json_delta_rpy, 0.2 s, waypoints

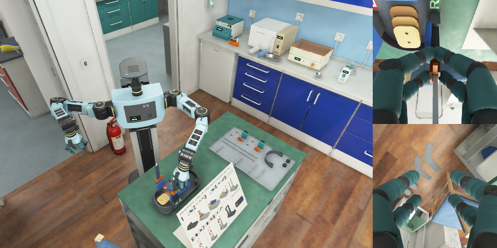R 252 -401 234, 0 0 -100, 26 97 0, 37, tips 19 -27 132, 19 27 131, -19 27 131, -19 -27 131. L 626 106 172, 20 -32 -93, 85 53 0, 0, tips 19 4 129, 19 -6 130, -19 -12 131, -19 12 131. Base. Camera 1357 -39 1314, -72 20 -67, 27 96 -1

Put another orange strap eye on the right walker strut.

{"right": {"position": {"x": 0.1, "y": -0.1, "z": 0.0}, "index": {"index_x": 0.0, "index_y": 0.1, "index_z": -0.1}, "middle": {"middle_x": 0.0, "middle_y": 0.1, "middle_z": -0.1}, "ring": {"ring_x": 0.0, "ring_y": -0.1, "ring_z": -0.1}}, "left": {"position": {"x": 0.2, "y": -0.5, "z": -16.3}, "rotation": {"roll": -0.1, "pitch": 0.0, "yaw": 0.0}, "thumb": {"thumb_x": 0.0, "thumb_y": -15.0, "thumb_z": -9.5}, "index": {"index_x": 0.0, "index_y": 26.5, "index_z": -18.0}, "middle": {"middle_x": 0.0, "middle_y": 30.0, "middle_z": -18.5}, "ring": {"ring_x": 0.0, "ring_y": -30.5, "ring_z": -19.0}}}
